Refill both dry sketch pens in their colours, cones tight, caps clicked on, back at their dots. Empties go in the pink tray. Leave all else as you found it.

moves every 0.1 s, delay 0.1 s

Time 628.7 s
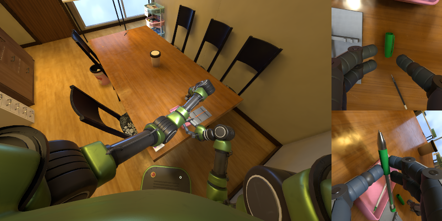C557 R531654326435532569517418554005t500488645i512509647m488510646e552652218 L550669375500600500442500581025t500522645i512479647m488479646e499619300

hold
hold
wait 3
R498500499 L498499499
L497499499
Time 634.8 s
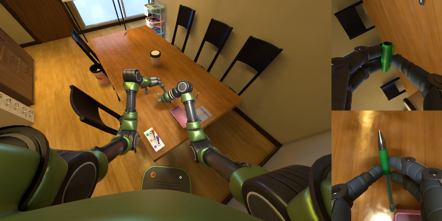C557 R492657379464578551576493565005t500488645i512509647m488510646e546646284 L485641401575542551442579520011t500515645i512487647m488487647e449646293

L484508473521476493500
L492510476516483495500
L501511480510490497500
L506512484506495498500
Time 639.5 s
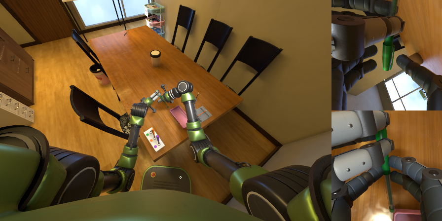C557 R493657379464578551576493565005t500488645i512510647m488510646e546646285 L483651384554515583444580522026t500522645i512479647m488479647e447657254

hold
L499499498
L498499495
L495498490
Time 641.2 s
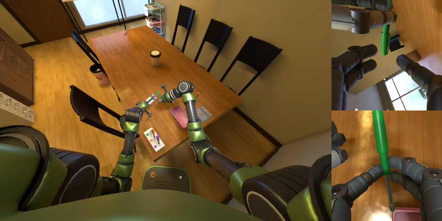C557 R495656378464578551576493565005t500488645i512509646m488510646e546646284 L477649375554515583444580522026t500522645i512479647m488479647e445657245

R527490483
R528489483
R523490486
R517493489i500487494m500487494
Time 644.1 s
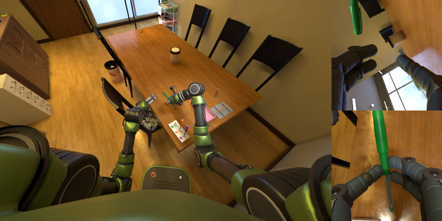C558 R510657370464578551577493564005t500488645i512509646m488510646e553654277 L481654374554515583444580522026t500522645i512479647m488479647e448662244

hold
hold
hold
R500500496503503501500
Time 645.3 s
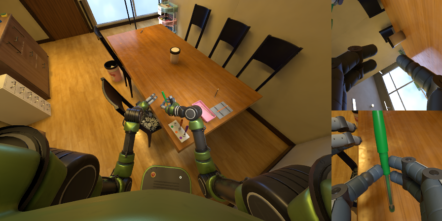C557 R499643361470541586592489538005t500488645i512509646m488510646e553655248 L477648373554515583444580522026t500522645i512479647m488479647e444656243

R479454476532512524500
R484456474530514525500
R490460473528516526500
R498471474523521525500
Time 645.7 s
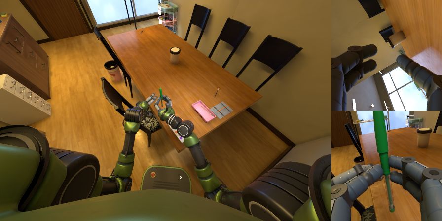C557 R492628354478500597597504522005t500488645i512509646m488510646e558656232 L477648373554515583444580522026t500522645i512479647m488479647e444656243

R505481477518524523500
R509495482511524517500
R511505488505523511500
R513513492500522507500
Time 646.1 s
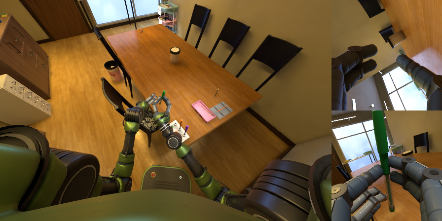C557 R494621347505478597597526500005t500488645i512509646m488510646e564655229 L477648373554515583444580522026t500522645i512479647m488479647e444656243

R516521495496523504500
R521531495491528501500
R525541494486532498500
R527547491482534494500
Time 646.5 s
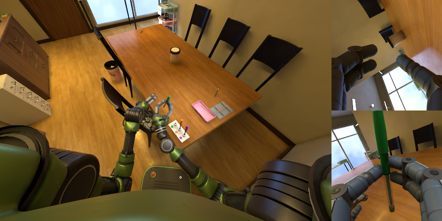C557 R501629345534485593591529472005t500488645i512509646m488510646e563655232 L477648373554515583444580522026t500522645i512479647m488479647e444656243

R527546488481534493500 L501496499500499498500
R526540484482533492500 L502489499501497494500
R522531482485531493500 L505477499502495487500i500501500m500501500
R517523481490528495500 L508464498502491478500
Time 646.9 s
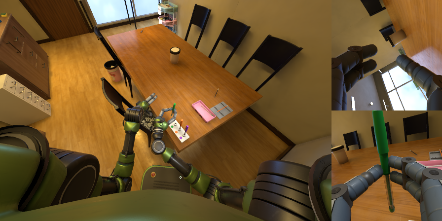C557 R510644341566498575575512435005t500488645i512509646m488510646e558656237 L477646373553513584447582521026t500522645i512479647m488479647e444656243

R511517484494522496500 L512453497502488469500t500499500
R506514488498516498500 L515447494501485462500
R503512492499509499500 L517448490500485458500t500498499i500502499m500502499
R502511496500505500500 L518452486498485456500t500499500i500501500m500501500
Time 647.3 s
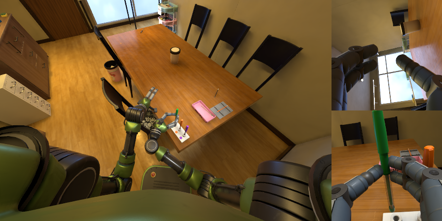C558 R518657337582499557557504418005t500488645i512509646m488510646e554662242 L484637373542494591476595517024t500521645i512480647m488480647e447662244

R501508498 L519459483497487455500t500498500i500502500m500502500
R501505499 L519466480495488455500t500496499i500503499m500503499
L521474477493489454500t500499500i500501500m500501500
L523481474490490454500
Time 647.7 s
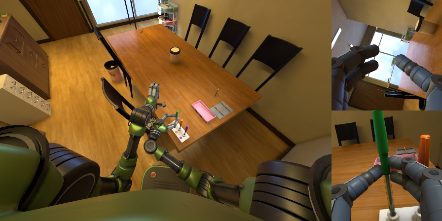C557 R515654335583499555555504417005t500488645i512509646m488510646e550656242 L486617367520482596524596513019t500518645i512482646m488482646e443656244

L526488472488491455500t500500501i500501500m500501500
L529495469486493455500t500497499i500503499m500503499
L532502467485494456500t500499500i500501500m500501500
L536508464483495456500t500496499i500503500m500503500
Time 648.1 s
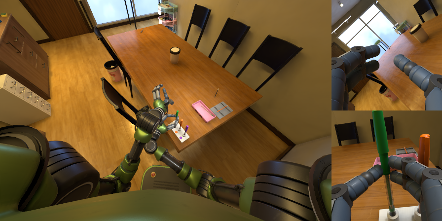C557 R515654336583499555555504417005t500488645i512509646m488510646e550656242 L494614358502490600568573506017t500517645i512483646m488484646e442656244

L540513463481496457500t500500501i500499500m500499500
L543517461480498458500t500497499i500502499m500502499
L543519462480499462500t500501501i500500501m500500501
L540519464481500467500i500500501m500500501
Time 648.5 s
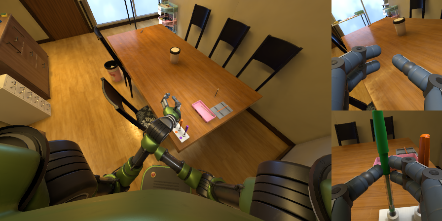C557 R515654336583499555555504417005t500488645i512509646m488510646e550656242 L508618346498512599595532498014t500516645i512484646m488484646e440656244

L534517470484500474500t500502501
L525513478489501482500
L516508486493501489500
hold
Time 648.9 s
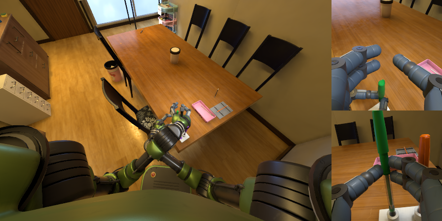C557 R515654336583499555555504417005t500488645i512509646m488510646e550656242 L518624337504529596600503495016t500517646i512484647m488484647e439656245

L503501496
L501500498500500499500
hold
hold
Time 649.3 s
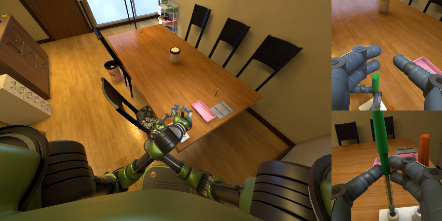C557 R515654336583499555555504417005t500488645i512509646m488510646e550656242 L520625335505531595600500495016t500517646i512484647m488484647e439656245

R500500499 L500501499
R500502499 L500503500
R500504499 L500507500
R500506499501500499500 L499511499
R500508499 L499515499
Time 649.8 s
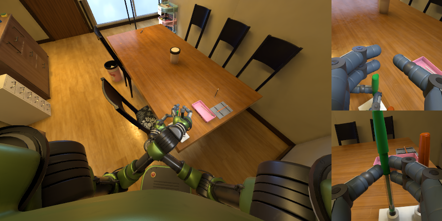C557 R515654336583499555555504417005t500488645i512509646m488510646e550656242 L520626336505531595600500495016t500517646i512484647m488484647e439656245

R500509499 L500517499
R500510499 L500518499
R500510499 L500517499
R500510499 L500514499
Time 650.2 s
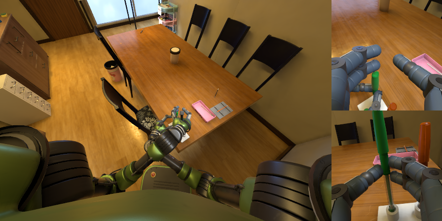C558 R518663336584498555555504416005t500488645i512509646m488510646e553662243 L523637336506531595600500494016t500517646i512484647m488484647e439661244

R500509499 L500510499
R500507499
R500504499
hold
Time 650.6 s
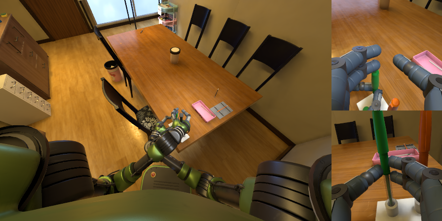C558 R518667336584498555555504416005t500488645i512509646m488510646e553662243 L523642336506531595600500494016t500517646i512484647m488484647e437661242

hold
hold
L500501499
L501502498
L501504498
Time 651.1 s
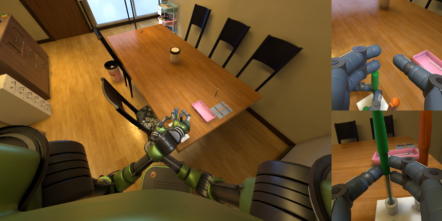C557 R514661336583498555555504417005t500488645i512509646m488510646e549656243 L520636336505531595600500495016t500517646i512484647m488484647e434655241

L501506497
L500508497
L500509498
L500509498
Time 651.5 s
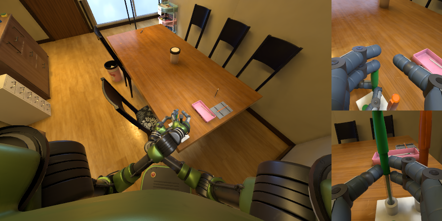C557 R514661336583498555555504417005t500488645i512509646m488510646e549656243 L520638335505531595600500495016t500517646i512484647m488484647e433655241

L500509499
Ri500488495 L500511499
L500513499m500499500
L500514500m500498501
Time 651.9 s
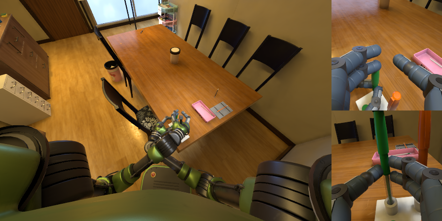C558 R518667336584498555555504416005t500488645i512509646m488510646e553662243 L523645336506529595600500494015t500517646i512484647m488486646e435661242

L500514500m500497501
Lm500496502
Lm500495502
L500512501
L500510501m500494503
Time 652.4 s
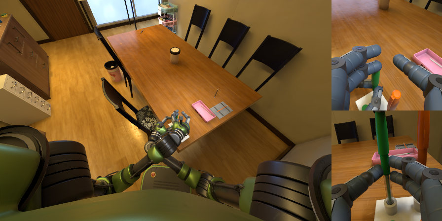C557 R518667337584498555555504416005t500488645i512510647m488510646e553662244 L524645336506528596600500494015t500517646i512484647m488486645e434661242

L500506501m500494503
L500501501m500494503
L500497501m500494503
L500493500
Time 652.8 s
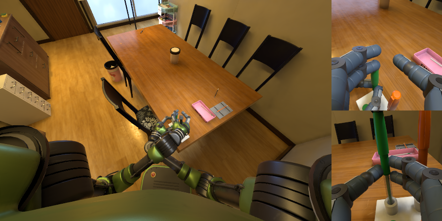C558 R518667336584498555555504416005t500488645i512510647m488510646e552662244 L524645336505530595600501494016t500517646i512484647m488484647e435661242

L500491500
L500491499
Lm500502499
Lm500504498
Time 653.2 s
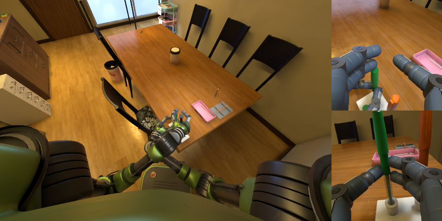C557 R514661335583498555555504417005t500488645i512509646m488510646e549656243 L520637335505531595600500495018t500517646i512484647m488480649e433655241

hold
hold
Rt500508497i500494497m500493497 L500496499
Rt500499500i500499500m500499500 L500492499t500501500i500499500
Rt500498500i500501500m500501500 L500486499
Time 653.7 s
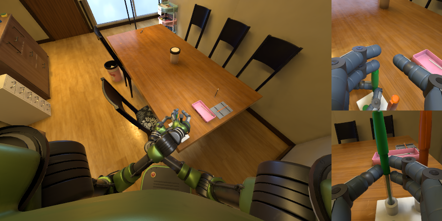C557 R514661336583498555555504417005t500487645i512510647m488510646e549656243 L520636335505531595600500495017t500517646i512484647m488483647e433655241

Rt500497500i500503500m500503500 L501482499t500503500i500497500m500497500
Rt500497500i500504500m500504500 L501480499
R500500499t500494500i500509500m500508500 L501480499t500503500i500496500m500496500
R497500497 L500481499t500504500i500496500m500496500
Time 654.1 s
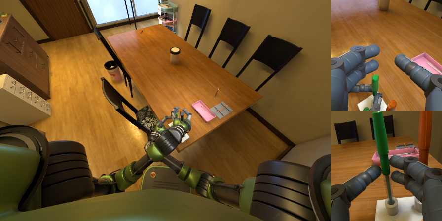C558 R518667336584498555555504416012t500484645i512513647m488513646e552662243 L524636336506531595600500494021t500520646i512482647m488481647e438661244

R494500495 L500482499i500496500
R488500491 L500482499t500505500i500495500m500495500
R482500488t500498500i500502500m500503500 L500483499
R476500486 L500484499t500505500i500495500m500495500
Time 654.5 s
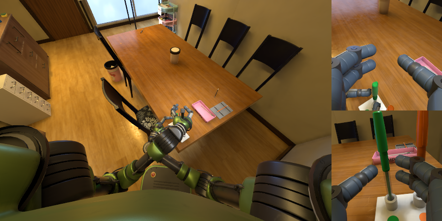C557 R512661334583498555555504417023t500479645i512520647m488519646e549656243 L520624335505531595600500495031t500524646i512477647m488477647e439656245

R473499487t500497501i500503500m500504501 L500484499
R472500489 L500488499t500503500i500497500m500497500
R472500492t500497500i500503500m500503500 L500491499
R477500494
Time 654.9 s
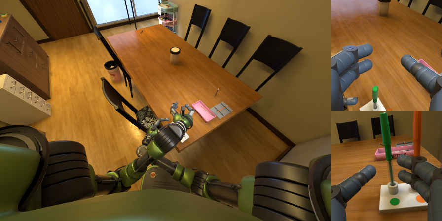C557 R503661330583498555555504417029t500476646i512522647m488523647e544655245 L520620335505531595600500495039t500529646i512473647m488473647e442656247

R483499496
R491499497
hold
R499500499
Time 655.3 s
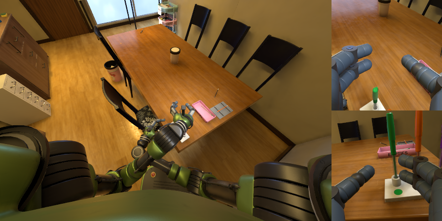C558 R501667330584498555555504416032t500475645i512524647m488524646e542660247 L523625336506531595600500494040t500529646i512472647m488472647e446662248

hold
hold
hold
hold
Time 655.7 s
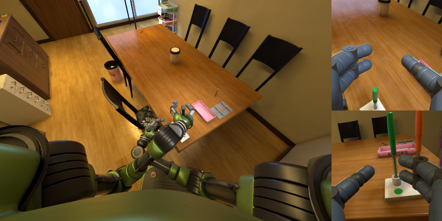C558 R501668330584498555555504416032t500475645i512524647m488524646e541660247 L523625336506531595600500494040t500529646i512472647m488472647e446662248

hold
hold
hold
hold
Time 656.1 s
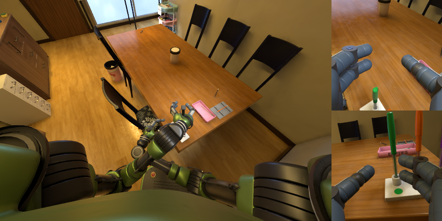C558 R501668330584498555555504416032t500475645i512524647m488524646e541660247 L523625336506531595600500494040t500529646i512472647m488472647e446662248

done
